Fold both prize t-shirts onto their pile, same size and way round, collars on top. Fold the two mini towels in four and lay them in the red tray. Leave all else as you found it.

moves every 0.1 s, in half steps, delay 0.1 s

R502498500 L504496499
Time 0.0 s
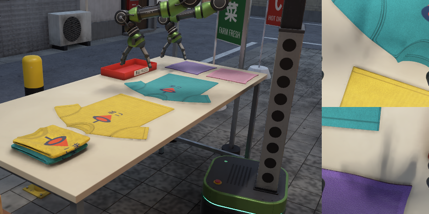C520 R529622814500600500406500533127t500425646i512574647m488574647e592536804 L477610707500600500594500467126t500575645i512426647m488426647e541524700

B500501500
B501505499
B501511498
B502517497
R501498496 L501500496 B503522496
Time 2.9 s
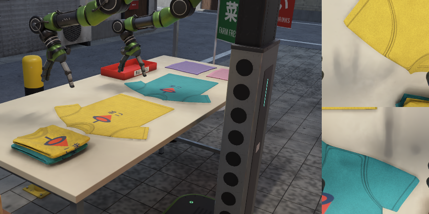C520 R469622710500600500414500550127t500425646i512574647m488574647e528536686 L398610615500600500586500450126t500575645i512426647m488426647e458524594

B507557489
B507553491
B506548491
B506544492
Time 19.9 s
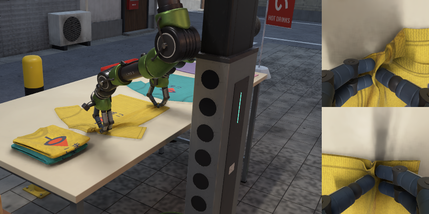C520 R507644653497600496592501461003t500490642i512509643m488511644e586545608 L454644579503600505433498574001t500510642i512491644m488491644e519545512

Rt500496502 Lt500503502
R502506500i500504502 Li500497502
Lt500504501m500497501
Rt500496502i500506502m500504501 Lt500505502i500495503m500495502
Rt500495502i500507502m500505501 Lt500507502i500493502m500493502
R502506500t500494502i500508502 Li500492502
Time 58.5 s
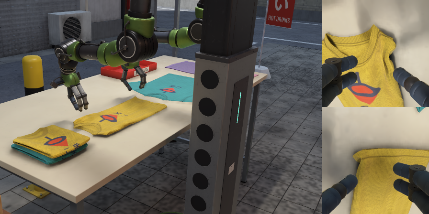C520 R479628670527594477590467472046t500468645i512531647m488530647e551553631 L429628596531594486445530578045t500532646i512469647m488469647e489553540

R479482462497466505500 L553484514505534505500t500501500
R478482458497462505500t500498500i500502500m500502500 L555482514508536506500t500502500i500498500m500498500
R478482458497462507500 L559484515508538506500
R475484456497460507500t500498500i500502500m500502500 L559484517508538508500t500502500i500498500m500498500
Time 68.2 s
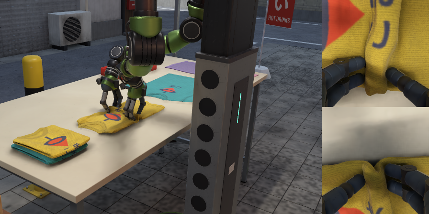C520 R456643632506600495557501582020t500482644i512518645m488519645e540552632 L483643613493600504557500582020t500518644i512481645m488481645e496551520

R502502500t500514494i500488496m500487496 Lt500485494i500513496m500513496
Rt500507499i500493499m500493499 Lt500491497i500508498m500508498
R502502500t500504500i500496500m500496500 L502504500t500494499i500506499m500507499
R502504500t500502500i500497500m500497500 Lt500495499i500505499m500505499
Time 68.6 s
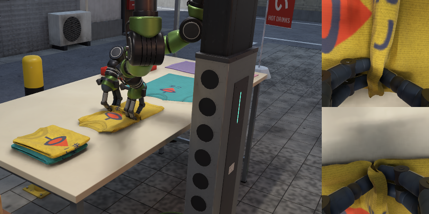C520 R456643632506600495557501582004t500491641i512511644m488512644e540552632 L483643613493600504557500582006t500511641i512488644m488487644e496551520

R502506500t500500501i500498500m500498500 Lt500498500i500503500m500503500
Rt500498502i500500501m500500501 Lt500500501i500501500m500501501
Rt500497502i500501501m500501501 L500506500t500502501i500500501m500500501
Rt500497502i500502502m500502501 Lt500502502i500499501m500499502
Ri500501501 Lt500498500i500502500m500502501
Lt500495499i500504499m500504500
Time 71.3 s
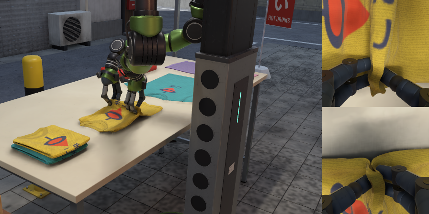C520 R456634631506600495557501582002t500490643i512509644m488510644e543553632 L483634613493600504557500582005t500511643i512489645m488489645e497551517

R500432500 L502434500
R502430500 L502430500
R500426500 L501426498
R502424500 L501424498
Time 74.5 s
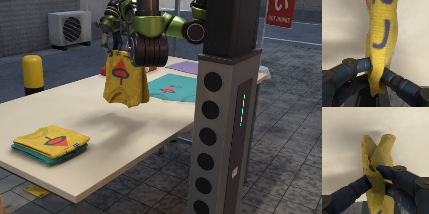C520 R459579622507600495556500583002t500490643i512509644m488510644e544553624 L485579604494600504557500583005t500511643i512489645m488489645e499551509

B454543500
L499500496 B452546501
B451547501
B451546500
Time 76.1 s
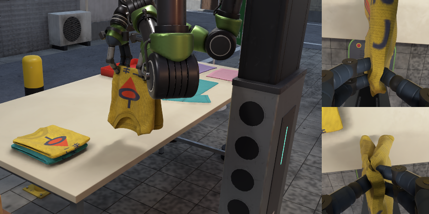C520 R473579560507600496556500583002t500490643i512509644m488510644e558552560 L499579541494600504556500583005t500511643i512489645m488489645e514551445

hold
hold
hold
hold
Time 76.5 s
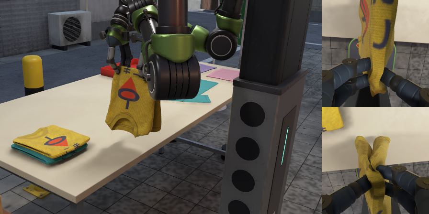C520 R473579559507600496556500583002t500490643i512509644m488510644e558552560 L499579540494600504556500583005t500511643i512489645m488489645e514551445

hold
hold
hold
hold
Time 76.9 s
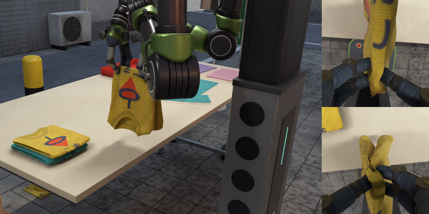C520 R473579559507600495556500583002t500490643i512509644m488510644e558552560 L499579541494600504556500583005t500511643i512489645m488489645e514551445

hold
hold
hold
hold
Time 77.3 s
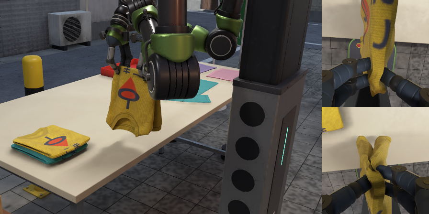C520 R473579559507600495556500583002t500490643i512509644m488510644e558552560 L499579541494600504556500583005t500511643i512489645m488489645e514551445

hold
hold
hold
hold
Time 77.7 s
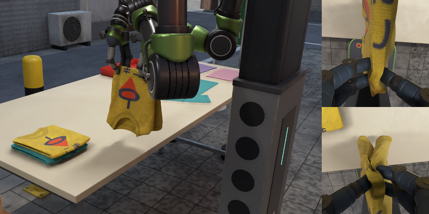C520 R473579559507600495556500583002t500490643i512509644m488510644e558552560 L499579541494600504556500583005t500511643i512489645m488489645e514551445

hold
R491498504497508503500 L487500497495508505500
R481498507493516506500 L474500494490514511500
R473498508490522509500 L461498493485520514500
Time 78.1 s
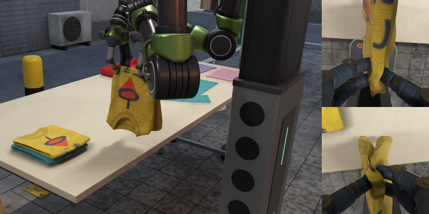C520 R472579560506600495558501582002t500490643i512509644m488510644e558552560 L498579540493600503558502581005t500511643i512489645m488489645e514551445

R471498509490522511500 L457498494485522514500
R470498511490522511500 L453498493485522514500
R470498511490522511500 L453500493485522516500t500484493
R469498509490522511500 L451498491485522516500
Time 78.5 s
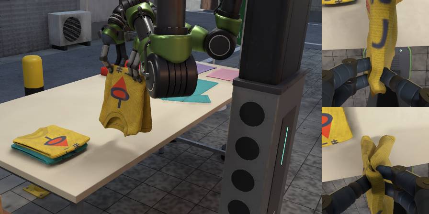C520 R466579562499599487569510572002t500490643i512508644m488509644e558552561 L489579539484599495568515572005t500511643i512489645m488489645e513552453

R469498507491524512500 L451498491485522516500
R467498508491524512500 L449498492487522515500t500484492i500514494m500514494
R467498510491524512500t500516492 L449500492489522515500
R467498510489522515500 L447500494490524517500
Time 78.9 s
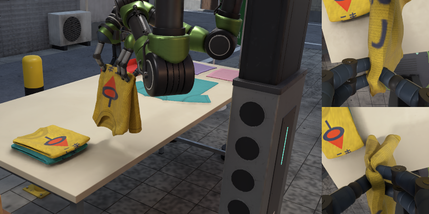C520 R460579563490598482577519561002t500490643i512508644m488509644e558552561 L480579538474596491575526561004t500510643i512489645m488489645e512553458

R467498510489524515500 L445500492492524516500
R467500508490524517500 L445498492492522518500
R467498508490524517500 L443498493494522518500
R466498506490524519500 L443498493496522519500
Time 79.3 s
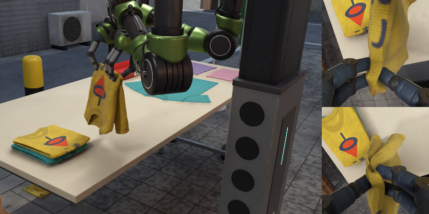C520 R454579565479595478582529549002t500490643i512508644m488509644e560553561 L470579537463593490579536549004t500510643i512489645m488489645e511553461

R467498508490524521500m500488495 L440500491497522521500
R466500506491526523500 L440500491497522521500
R468500505491526523500 L440500491497524521500
R468500503489526525500 L439498494496524519500
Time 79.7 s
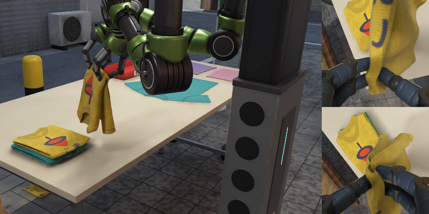C520 R448579566466591477584540536002t500490643i512508644m488509644e562553560 L461579536453588494580545539004t500510642i512489645m488489645e511553461

R466498504489524525500 L439498494496524519500
R466500504492524527500 L437498494494524518500
R466498504492524527500 L437500494494526518500
R467500501494526528500 L436498497493526516500
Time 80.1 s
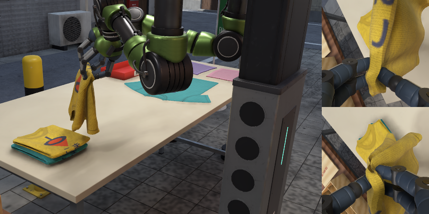C520 R441579567449583479581555520002t500490643i512508644m488509644e566553559 L448579535443582500579556525004t500509642i512489645m488489645e510553463

R467500501494526528500 L436498497493526516500
R467500500496526528500 L436498497495526514500
R467500501496526526500 L437500496495526512500
R467500500496526526500 L438498498494526510500
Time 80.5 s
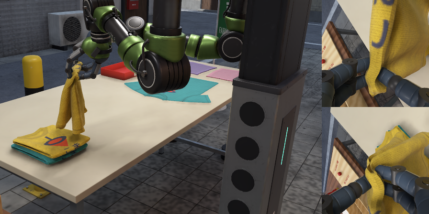C520 R434579567434573485573568507001t500490643i512508644m488509644e568553558 L437579535437577507578562511003t500509642i512489645m488489645e509553465

R467500500497526523500 L436498499494526510500
R469500497499528521500 L436498499496526507500
R467498498500528518500 L436498499497526507500
R466498496500528518500 L436498499497526505500
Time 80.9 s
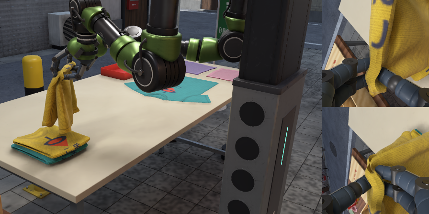C520 R429579567424565494565576496001t500490643i512508644m488509644e568553558 L427579535435575513576565499003t500509642i512489645m488489645e506553468

R464496496501528514500 L436498499497526505500
R466498494500528510500 L434498501497524505500
R468498495501528504500 L439498502497524503500
R468498495500526500500 L441496502499524502500
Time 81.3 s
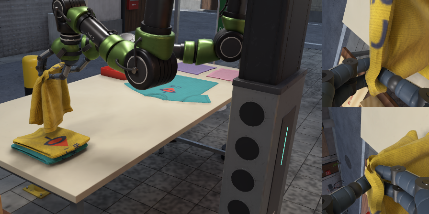C520 R422578567420559508557581485001t500490643i512508644m488509644e563553558 L414579535436574523573567485003t500509642i512489645m488489645e500553473

R468498495500526498500 L443498501498524500500
R468498493499524496500 L445498501498522500500
R470498493499524494500 L445496503498522500500
R470496493498522492500 L448496504499522502500
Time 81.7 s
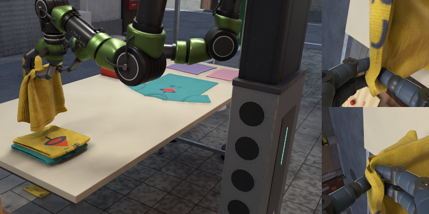C520 R417578567422560518556580478001t500490643i512508644m488509644e557552557 L406579536440574530570567476003t500509642i512489645m488489645e495552475

R470496495496522491500 L448498504500522502500
R470496495495522487500 L449498504500522502500
R470496495494520485500 L451498503500522502500
R471496492493518481500 L452496505500520502500
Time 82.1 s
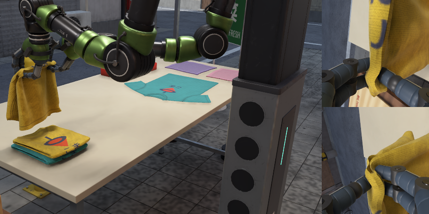C520 R411578566430566527558575467001t500490643i512508644m488509644e546550555 L395579537444574538565567466003t500509642i512490645m488489645e486550479

R474496494493516481500 L456498504500520502500
R483496496495512487500 L470498503
hold
Ri500488495
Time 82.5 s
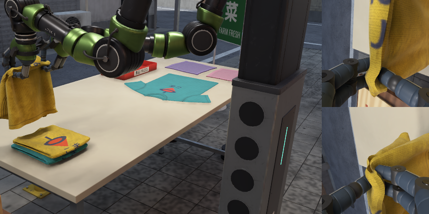C520 R407578565438573530561569461001t500491643i512508644m488509644e538548553 L389579538447573543562568461003t500509642i512490645m488489645e481548480

hold
L504496501
hold
hold
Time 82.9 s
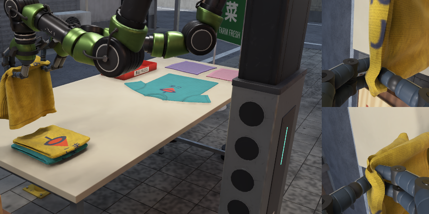C520 R407578565438573530561568461001t500491643i512508644m488509644e538548553 L389578538447573543562568461003t500509642i512490645m488489645e481548480

L500498500500502500500
L500498502
hold
hold
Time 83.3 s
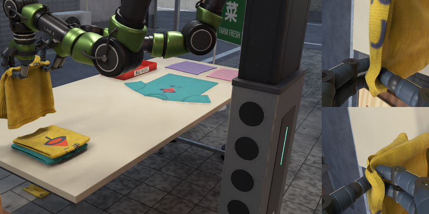C520 R407578565438573530561568461001t500491643i512508644m488509644e538548553 L389579538448573544562568460003t500509642i512490645m488489645e481548481

hold
hold
hold
hold
